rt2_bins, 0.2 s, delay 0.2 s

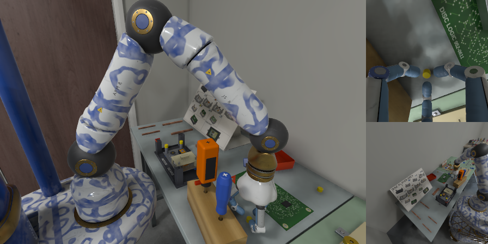R 354 -294 11, 0 0 -100, 32 -95 0, 27, tips 0 -22 133, 18 11 133, -18 11 133. Base. Camera 15 -443 437, 56 73 -40, 79 -61 0

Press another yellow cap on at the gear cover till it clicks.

0 128 128 128 128 127 128 208 128 128 128 128 128 128 128 128 128 128 128 128
